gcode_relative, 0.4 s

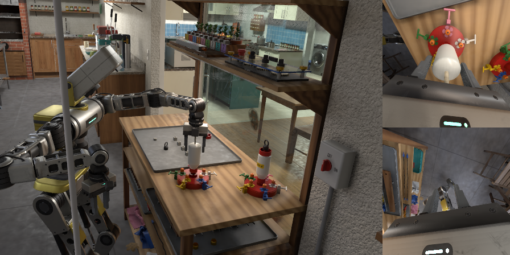R 297 -362 101, 0 0 -100, -50 -87 0, 37. L 570 79 173, 1 -3 -100, 100 8 1, 69. Base. Camera 736 -1314 796, -12 93 -35, 99 15 5

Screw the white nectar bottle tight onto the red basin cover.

T2 G91 G1 X-0.1 Y-0.2 Z0.0 A1.7 B0.7 C18.4 S51.5
